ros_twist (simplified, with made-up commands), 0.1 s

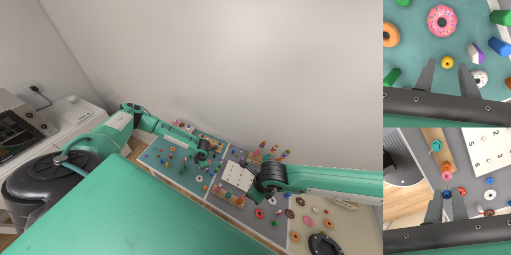R 383 -107 185, 0 0 -100, 98 -22 0, 15. L 461 164 33, 1 0 -100, -68 -73 0, 37. Base. Camera 124 39 790, 58 33 -75, 49 -87 0

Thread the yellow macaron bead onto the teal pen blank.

right_twist: {linear: {x: -0.001, y: 0.002, z: -0.028}, angular: {x: 0.00, y: 0.00, z: 0.00}}
right_gripper: {position: 0.008}
left_twist: {linear: {x: 0.000, y: 0.000, z: 0.000}, angular: {x: 0.00, y: 0.00, z: 0.00}}
left_gripper: {position: 0.037}
cmd_vel: {linear: {x: 0.000, y: 0.000}, angular: {z: 0.00}}
